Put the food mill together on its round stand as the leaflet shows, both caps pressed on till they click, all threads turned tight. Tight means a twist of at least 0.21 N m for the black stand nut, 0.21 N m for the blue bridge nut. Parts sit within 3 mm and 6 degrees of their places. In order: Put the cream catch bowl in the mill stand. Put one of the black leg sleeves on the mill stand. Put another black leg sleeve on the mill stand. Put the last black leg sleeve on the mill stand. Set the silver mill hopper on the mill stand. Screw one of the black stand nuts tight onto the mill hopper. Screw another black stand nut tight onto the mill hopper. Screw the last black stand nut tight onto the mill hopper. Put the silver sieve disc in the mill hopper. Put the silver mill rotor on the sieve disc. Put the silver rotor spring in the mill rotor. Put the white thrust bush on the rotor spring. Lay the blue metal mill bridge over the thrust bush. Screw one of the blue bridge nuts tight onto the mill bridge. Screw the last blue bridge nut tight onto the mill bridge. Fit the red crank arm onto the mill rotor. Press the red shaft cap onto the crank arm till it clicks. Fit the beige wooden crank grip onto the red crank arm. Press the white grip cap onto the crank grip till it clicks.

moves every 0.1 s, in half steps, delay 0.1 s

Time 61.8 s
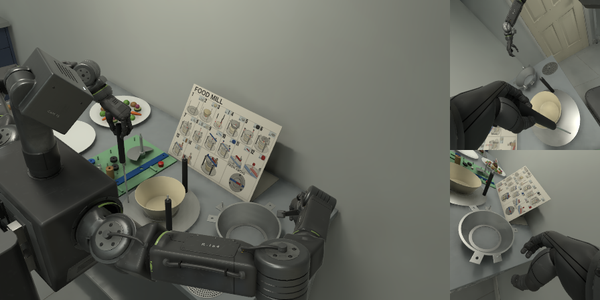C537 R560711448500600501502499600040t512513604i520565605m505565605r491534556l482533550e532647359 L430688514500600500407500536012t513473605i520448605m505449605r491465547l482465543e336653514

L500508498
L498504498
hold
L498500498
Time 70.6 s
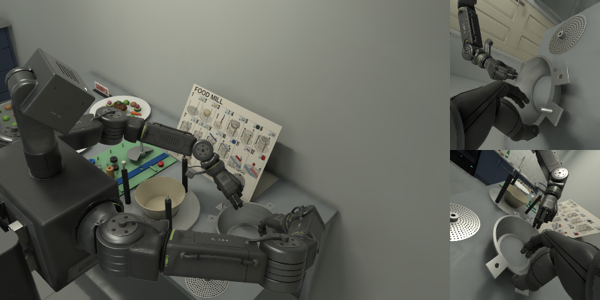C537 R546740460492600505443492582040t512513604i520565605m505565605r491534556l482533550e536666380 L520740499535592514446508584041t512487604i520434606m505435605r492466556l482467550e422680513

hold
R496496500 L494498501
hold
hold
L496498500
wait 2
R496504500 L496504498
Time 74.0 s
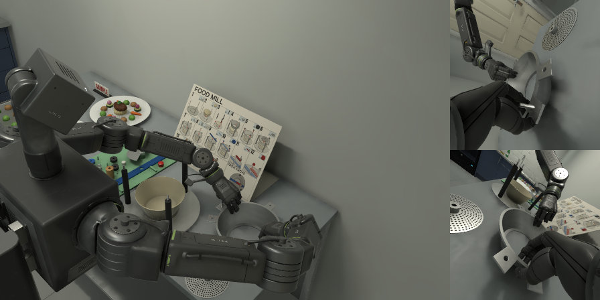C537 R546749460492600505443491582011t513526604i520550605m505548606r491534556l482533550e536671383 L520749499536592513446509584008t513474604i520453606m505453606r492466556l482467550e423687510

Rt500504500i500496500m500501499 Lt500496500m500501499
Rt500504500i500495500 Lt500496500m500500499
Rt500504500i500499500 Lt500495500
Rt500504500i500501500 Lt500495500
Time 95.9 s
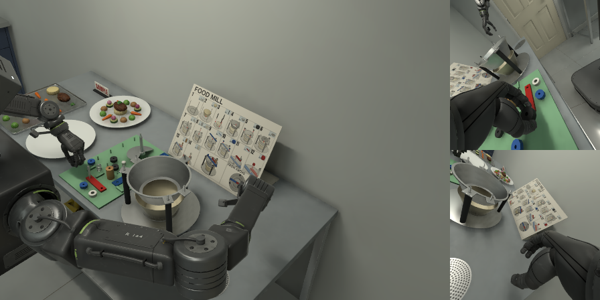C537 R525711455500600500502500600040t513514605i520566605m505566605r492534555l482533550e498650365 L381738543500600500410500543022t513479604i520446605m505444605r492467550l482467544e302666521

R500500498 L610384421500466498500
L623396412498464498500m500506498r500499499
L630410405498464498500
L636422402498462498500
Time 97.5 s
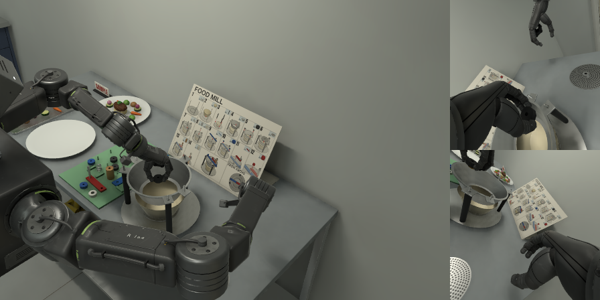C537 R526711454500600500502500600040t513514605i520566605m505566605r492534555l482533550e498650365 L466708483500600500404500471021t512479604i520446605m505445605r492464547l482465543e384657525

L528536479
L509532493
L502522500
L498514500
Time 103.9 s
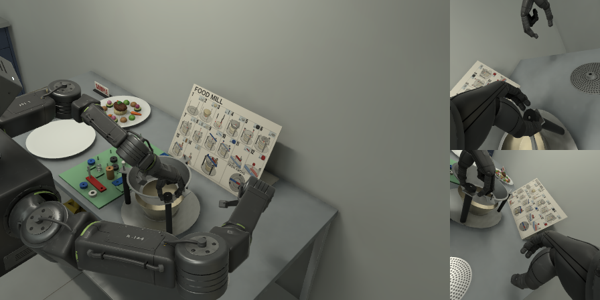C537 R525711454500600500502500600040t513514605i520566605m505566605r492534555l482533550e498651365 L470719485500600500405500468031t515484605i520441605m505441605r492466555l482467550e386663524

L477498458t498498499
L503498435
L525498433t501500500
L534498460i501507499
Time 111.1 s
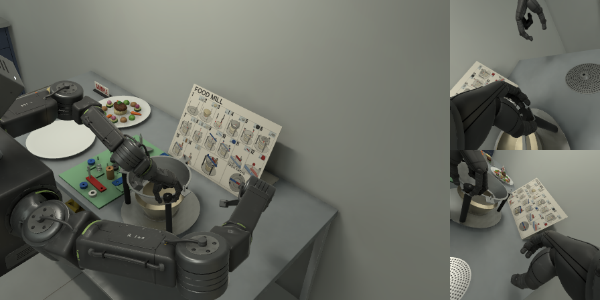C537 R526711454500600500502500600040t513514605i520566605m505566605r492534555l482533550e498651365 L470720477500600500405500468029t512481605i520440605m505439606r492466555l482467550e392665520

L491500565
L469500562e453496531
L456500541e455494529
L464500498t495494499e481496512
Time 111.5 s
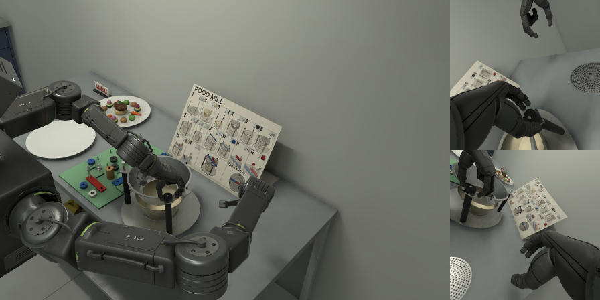C537 R526711454500600500502500600040t513514605i520566605m505566605r492534555l482533550e498650365 L470720485500600500405500468031t514484605i520441605m505441605r492466555l482467550e386665524

L477500458t499498499e511502493
L505498435t500499500e541502473
L525498433
L533498458i500506499
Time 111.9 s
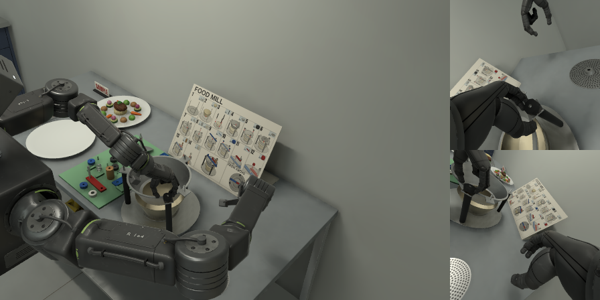C537 R526711455500600500502500600040t513514605i520566605m505566605r492534555l482533550e498651365 L468720481500600500405500467031t512481604i520437606m505438606r492466555l482467550e390665521

L532498496
L512498539
L491500565i500499500
L469500562
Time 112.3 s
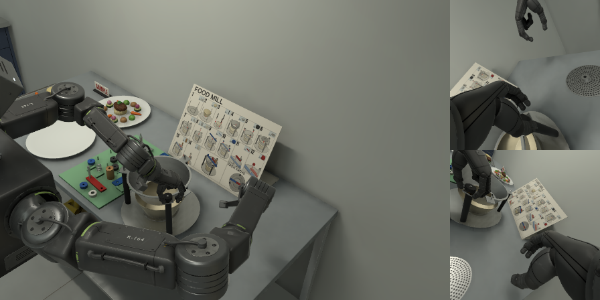C537 R526711454500600500502500600040t513514605i520566605m505566605r492534555l482533550e498651365 L472720479500600500405500468028t515482605i520441605m505441605r492466555l482467550e390665521

L457500543
L464500500t494494499e481496512
L481500460t498498499
L505498437t500499500
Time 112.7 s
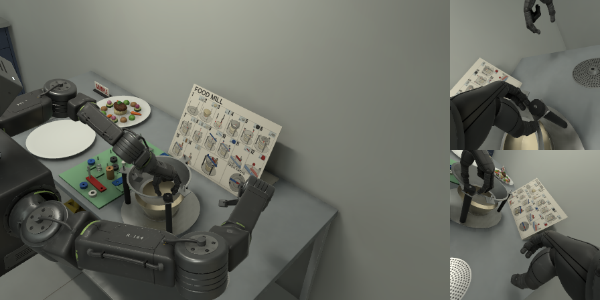C537 R526711455500600500502500600040t513514605i520566605m505566605r492534555l482533550e498651365 L467720485500600500405500468028t512481605i520440605m505441605r492466555l482467550e386665524

L523498437t501500500i500502500
L530498462
L528498495i500503500
L510498535i500501500
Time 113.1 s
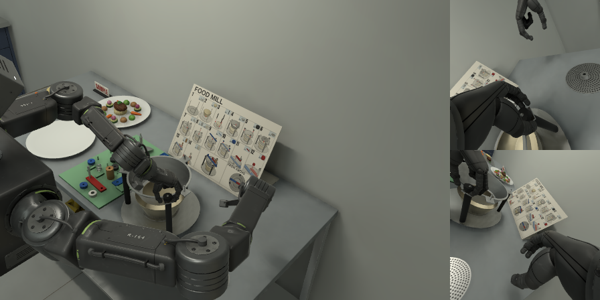C537 R526711454500600500502500600040t513514605i520566605m505566605r492534555l482533550e498651365 L471720477499600500405500468028t512480605i520440605m505440605r492466555l482467550e392665520

L491498559
L472500555e459490529
L462500540e462494524
L468500522t495494499e474492517
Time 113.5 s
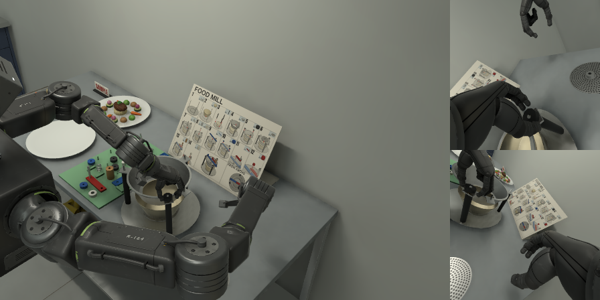C537 R526711454500600500502500600040t513514605i520566605m505566605r492534555l482533550e498651365 L469720484500600500405500468030t514484605i520441605m505441605r492466555l482467550e386665523

Lt499498500e487500508
hold
Lt500501500
hold
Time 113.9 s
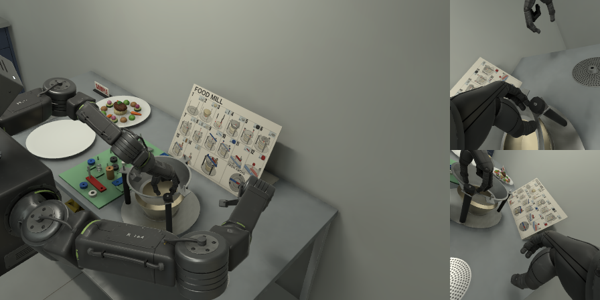C537 R526711455500600500502500600040t513514605i520566605m505566605r492534555l482533550e498650365 L467720486500600500405500468027t512480605i520441605m505441605r492466555l482467550e385664525

hold
L496498478
L497498456
L509498441
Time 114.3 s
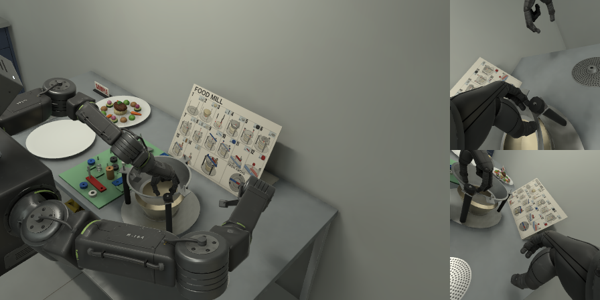C537 R526711455500600500502500600040t513514605i520566605m505566605r492534555l482533550e498650365 L467720485500600500405500468029t512481604i520440605m505441605r492466555l482467550e386665524

L523498439
L530498462
L528498495
L510498533e494494505
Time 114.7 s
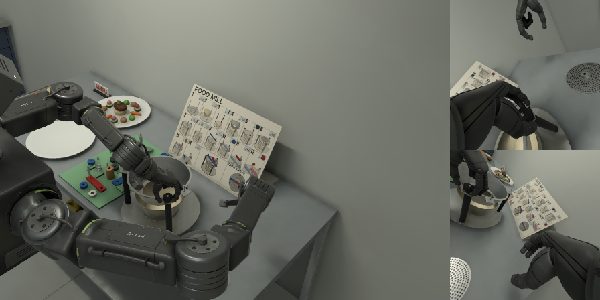C537 R526711454500600500502500600040t513514605i520566605m505566605r492534555l482533550e498650365 L470720477500600501405500468029t512481604i520441605m505440605r492466555l482467550e392666520

L490500557
L472500555
L464498538t498496500
L474498501
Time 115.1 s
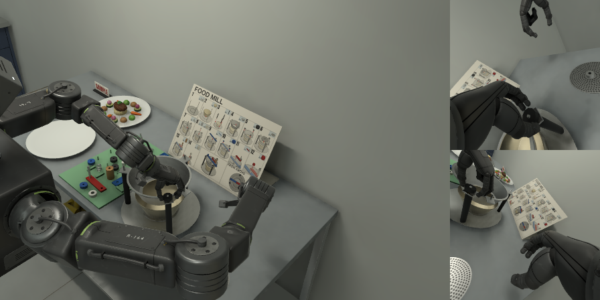C537 R526711454500600500502500600040t513514605i520566605m505566605r492534555l482533550e498650365 L469720484500600500405500468031t513484605i520441605m505441605r492466555l482467550e387665523

L490498469
L504498463
L509498477t500501500
L507498491t500501500
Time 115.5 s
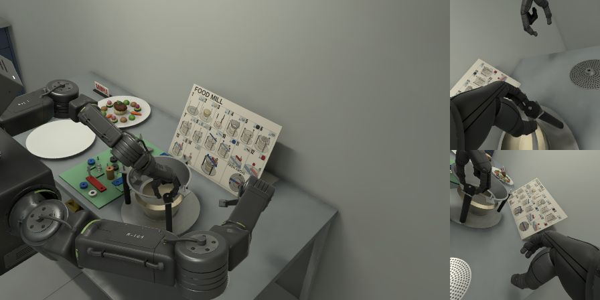C537 R526711455500600500502500600040t513514605i520566605m505566605r492534555l482533550e498651365 L468720482500600500405500468029t513480605i520438606m505441605r492466555l482467550e388665523

hold
hold
hold
hold
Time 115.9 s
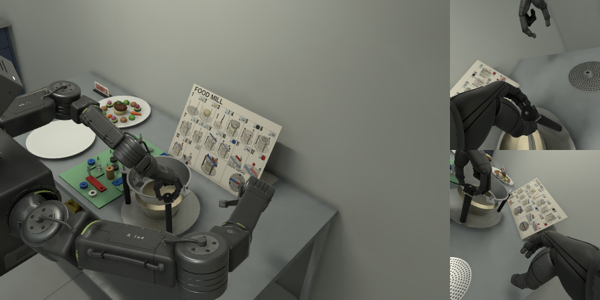C537 R526711455500600500502500600040t513514605i520566605m505566605r492534555l482533550e498650365 L469720481500600500405500468028t513481605i520441605m505441605r492466555l482467550e389665522

hold
Lt500494500i500505500m500505500
hold
Lt500496500i500505500m500505500
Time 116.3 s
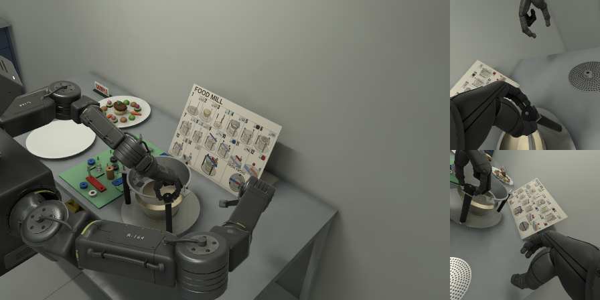C537 R526711454500600500502500600040t513514605i520566605m505566605r492534555l482533550e498650365 L469720481500600500405500468025t512480605i520443605m505443605r492466555l482467550e389665522

Lt500495498i500502499m500502499
Lt501485496i499506498m500506497r500500499l500500499
Lt502477492i498510497m499510496r500500497l500500498
L496498500500508500500t502474491i498511497m499511496l501500498
L496498500500522500500m499511496l501500498
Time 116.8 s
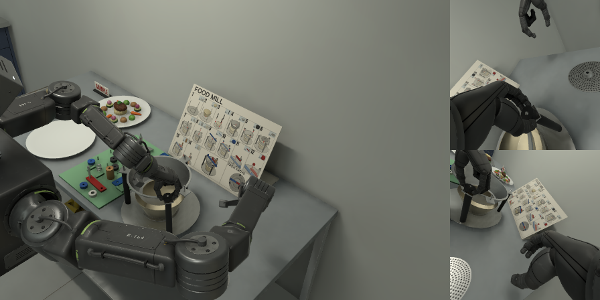C537 R526711454500600500502500600040t513514605i520566605m505566605r492534555l482533550e498650365 L469720481500600500405500468021t513478604i520445605m505444605r492466553l482467549e389665522

L498498500500536500500i499511496r500500498l501500498e483490512
L498498500500546500500r500500498
L498498500500550498500r500500498l500500498
L498498500500550500500
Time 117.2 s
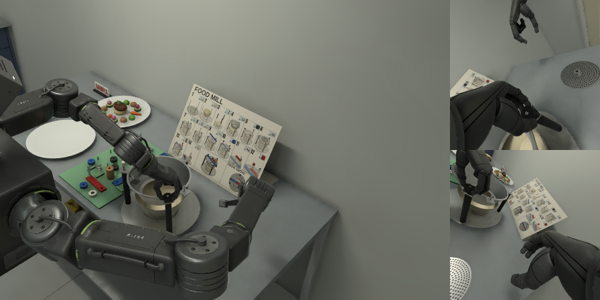C537 R526711455500600500502500600040t513514605i520566605m505566605r492534555l482533550e498650365 L469720481500600500401500490020t515478605i520445605m504445605r492467551l483467546e386664524

L496498500500550500500t498476491r500500498l500500498
L498498500500546500500
L498498500500544498500
L498498500500542498500e496492502
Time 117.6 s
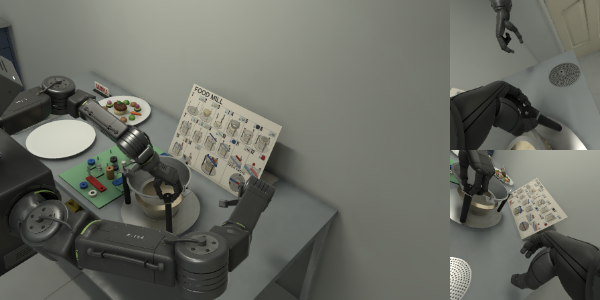C537 R526711454500600500502500600040t513514605i520566605m505566605r492534555l482533550e498650365 L469720481499600501401499516020t516478605i520444605m504445605r492467549l482467544e384663525

L498498500500540498500t496476491m501510496r500499499l500499499
L498498498500540500500
L498498496498540500500
L496498496500542500500
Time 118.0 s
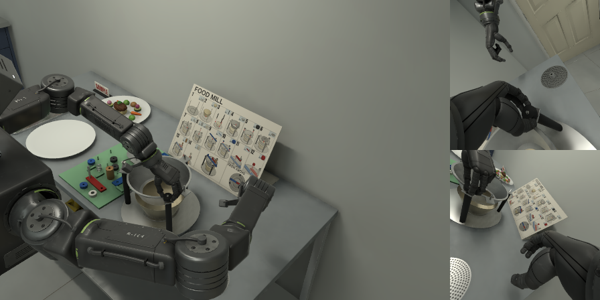C537 R526711455500600500502500600040t513514605i520566605m505566605r492534555l482533550e498650365 L469720482500600501406500535020t514477604i520444605m505446605r492466548l482466544e383662525

L496498496500542500500i499512496m500509496r499499499l500499499
L496498496500542500500
L496498496500542500500
L495498494498542500500
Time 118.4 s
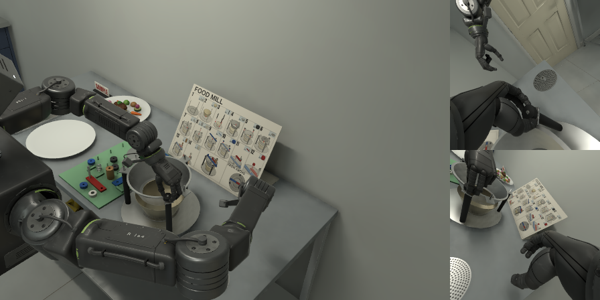C537 R526711455500600500502500600040t513514605i520566605m505566605r492534555l482533550e498650365 L470720482500600501416499555020t514477604i520444605m505446605r491465547l482465543e384663525

L493498495498542500500
L493498495500542500500
L493498495500542500500
L493498495500542500500
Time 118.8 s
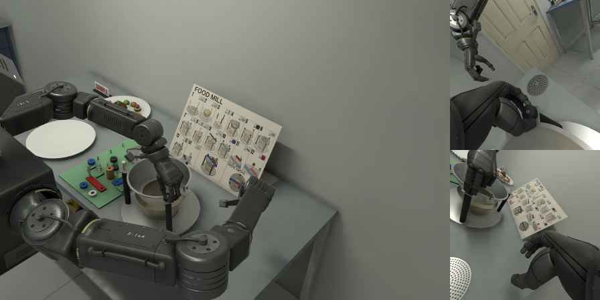C537 R526711455500600500502500600040t513514605i520566605m505566605r492534555l482533550e498650365 L470720482500600500433500574019t514477604i520443605m505447605r491465547l482465543e386668524

L493498495500538500500t496477492i498513497m500507497r500499500
L493498495500530500500
L491498495500524500500
L491498495500518500500e513500492
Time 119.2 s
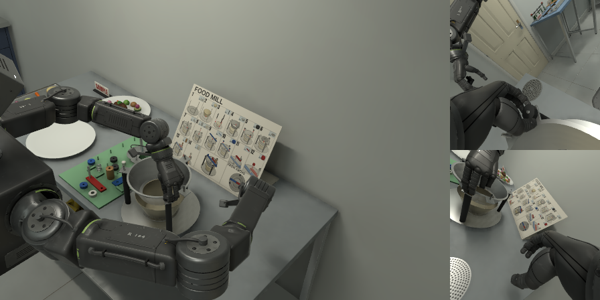C537 R526711455500600500502500600040t513514605i520566605m505566605r492534555l482533550e498650365 L470720482500600500446500584019t514477604i519443606m505447605r491464547l482465543e388670522

L491498495500516502500
L491498495500516502500
L491498495500516502500t495478491i499515495
L491498495500516500500
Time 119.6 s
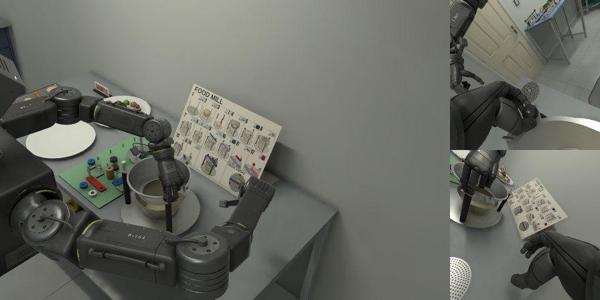C537 R526711455500600500502500600040t513514605i520566605m505566605r492534555l482533550e498651365 L470720482500600500453500588019t514477604i519443606m505447605r491464547l482465543e389670521

L491498495500516500500
L491498495500516500500
L491498495500516502500
L491498495500516502500
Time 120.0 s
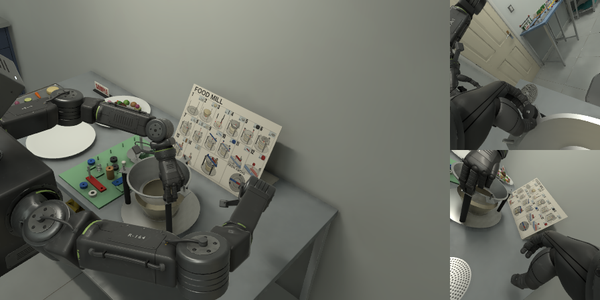C537 R526711455500600500502500600040t513514605i520566605m505566605r492534555l482533550e498651365 L470720482500600500460500591019t514477604i520443605m505447604r491464547l482465543e390670520

L491498495500516502500
L492498497500516500500
L490498497502516500500t494477492i499514496
L490498497502516500500
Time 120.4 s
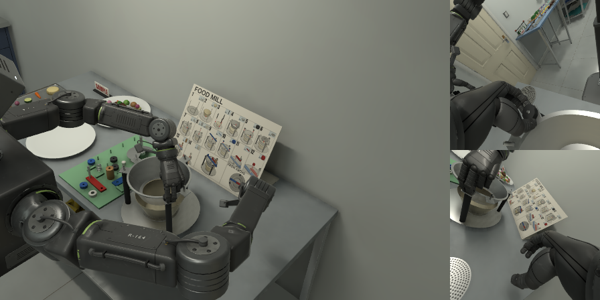C537 R526711455500600500502500600040t513514605i520566605m505566605r492534555l482533550e498651365 L470720481500600500467500594019t514477604i520443605m505447604r491464547l482465543e392671519

L490498497502516502500
L494498499500500500500
hold
Lt493477491
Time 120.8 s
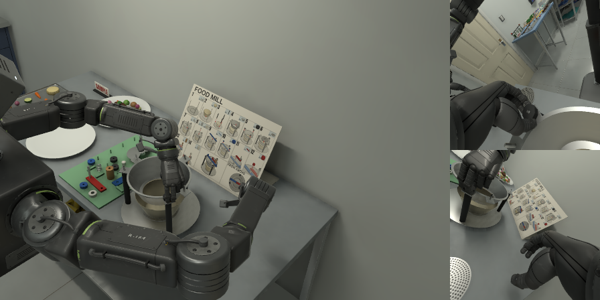C537 R526711455500600500502500600040t513514605i520566605m505566605r492534555l482533550e498651365 L470720482501600500469500595019t514477604i520443606m505447604r491464547l482465543e392671519

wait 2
Lt495479492m500506497
Lt497490497i499507498m500503499
Lt501500500i499500500m500499500
Lt500501500i500499500
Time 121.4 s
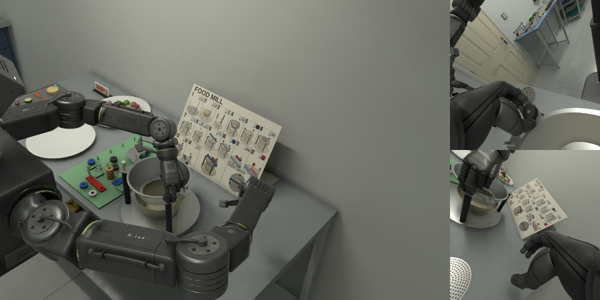C537 R526711455500600500502500600040t513514605i520566605m505566605r492534555l482533550e498651365 L470720482501600500467500595020t513477604i520442606m504447605r491464547l482465543e392671519

L494498499t500501500i500498500m500498500
Lt499502500i501498500m500498500
Lt499503500i500497500m500497500
Lt499507500i500494500m501491500r500501503l500501501
Lt500506500i500496500m501490500l500502505
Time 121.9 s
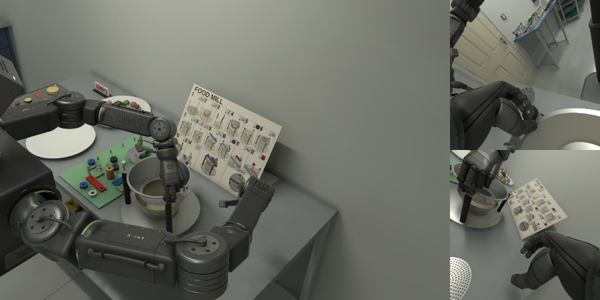C537 R526711454500600500502500600040t513514605i520566605m505566605r492534555l482533550e498651365 L470720481501600500468500595026t513480605i520439606m504444605r491464547l482465543e392671519

Lt500504500m501493500r500502504l500501503
Lm500498500r500501505l500501502
Ll501501502
Lr500500504l501501503
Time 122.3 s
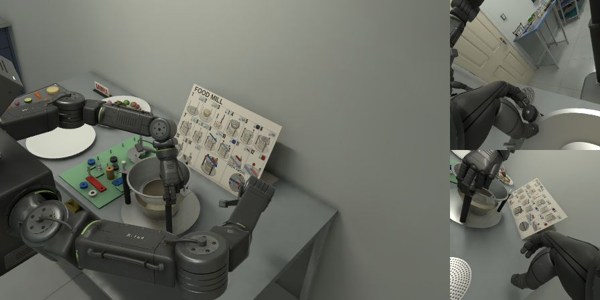C537 R526711455500600500502500600040t513514605i520566605m505566605r492534555l482533550e498651365 L470720481500600500468500595038t513486605i520435606m505435605r492466553l482467546e392671518

L496492498r500500502
L496480498
L496470500l500500501
L496466500
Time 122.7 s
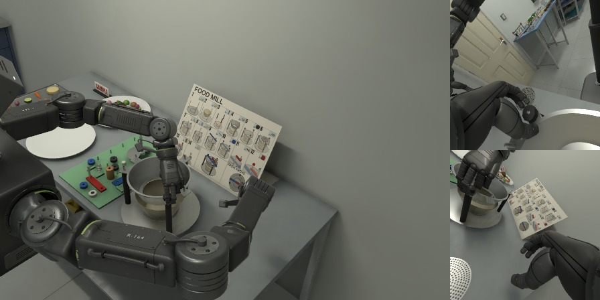C537 R526711455500600500502500600040t513514605i520566605m505566605r492534555l482533550e498651365 L470719481500600500468500595038t512486605i520435606m505436605r492466555l482468549e392670519

L496472500
hold
hold
hold
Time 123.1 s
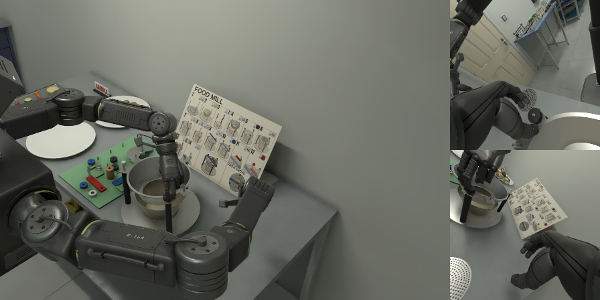C537 R526711454500600500502500600040t513514605i520566605m505566605r492534555l482533550e498651365 L470715481500600500468500595038t512486605i520435606m505436605r492466555l482468549e392669519

hold
L494490505500498500500
L487482512500494500500
L472474533500486500500
L454470558500476500500e442480541
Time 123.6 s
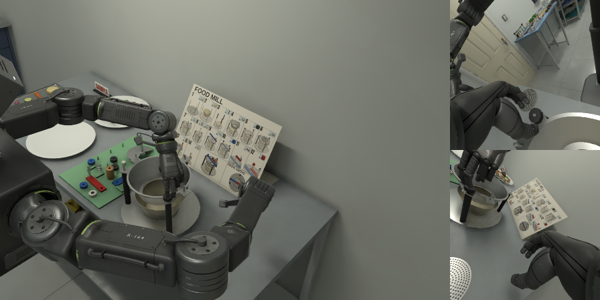C537 R526711454500600500502500600040t513514605i520566605m505566605r492534555l482533550e498651365 L469713482500600500467500594038t512486605i520435606m505436605r492466555l482468549e390668521

L433470586500464498500e408478557
L418474610500456500500e388480559
L409482621500448500500e371486555
L405488625500444500500e368486545
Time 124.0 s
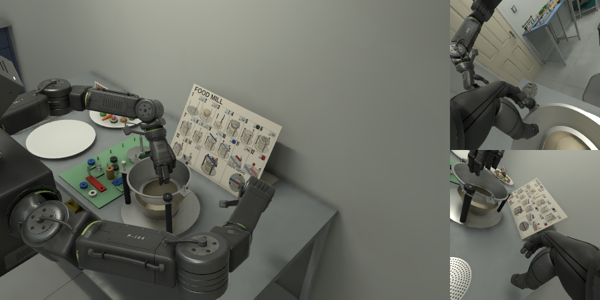C537 R526711455500600500502500600040t513514605i520566605m505566605r492534555l482533550e498651365 L459709496501600500449500586038t513486605i520435606m505436605r492466555l482468549e373665530

L407498623500442500500e369486535
L409502619498442500500
L413508617498442500500
L414512614500442500500
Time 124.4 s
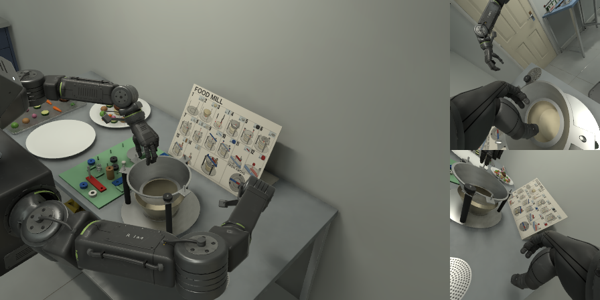C537 R526711455500600500502500600040t513514605i520566605m505566605r492534555l482533550e498651365 L445708516501600500424501565038t513486605i520435606m505436605r492466555l482468549e352663535

L416518612500442502500
L416524612500442502500e409498494
L418530610500442500500e418500491
L418536608500442500500e424500488
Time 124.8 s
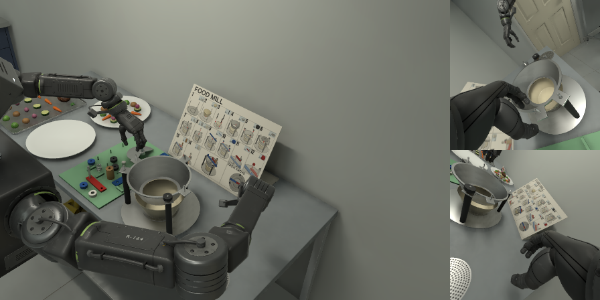C537 R526711455500600500502500600040t513514605i520566605m505566605r492534555l482533550e498651365 L432712535501600500407501538038t513486605i520435606m505436605r492466555l482468549e336663534

L420546608500440500500
L419554606500440502500
L423568603500440502500
L425584599500442502500
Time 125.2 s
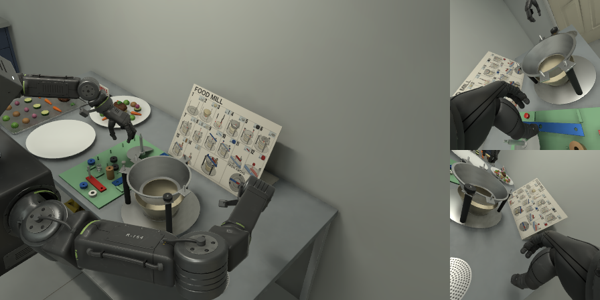C537 R525711455500600500502500600040t513514605i520566605m505566605r492534555l482533550e498651365 L419719552501600499400501505038t513486605i520435606m505436605r492466555l482468549e325665532

L433600588502444500500
L442612575502448500500
L458614553502456500500e506528497
L472606535502464500500
